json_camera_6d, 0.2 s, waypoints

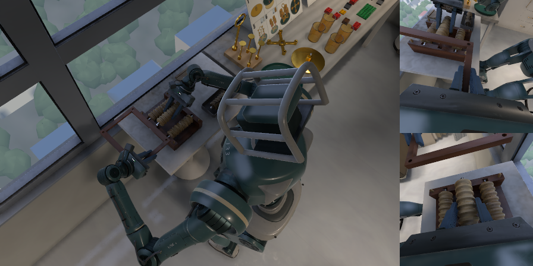R -130 -86 1315, -53 77 35, -72 -63 29, 41. L -189 86 1174, 55 -26 79, 72 63 -29, 16. Base. Camera 1977, 4 -46 -89
{"right": {"position": [-0.130, -0.086, 1.315], "rotation": [-0.449, 0.101, -0.888, -0.721, -0.628, 0.293], "gripper": 0.041}, "left": {"position": [-0.189, 0.086, 1.174], "rotation": [0.425, -0.727, -0.539, 0.718, 0.634, -0.288], "gripper": 0.016}, "base": [0.000, 0.000, 0.000]}

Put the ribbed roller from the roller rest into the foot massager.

{"right": {"position": [-0.129, -0.083, 1.320], "rotation": [-0.449, 0.102, -0.888, -0.721, -0.628, 0.293], "gripper": 0.031}, "left": {"position": [-0.189, 0.086, 1.174], "rotation": [0.427, -0.725, -0.541, 0.718, 0.635, -0.285], "gripper": 0.000}, "base": [0.000, 0.000, 0.000]}
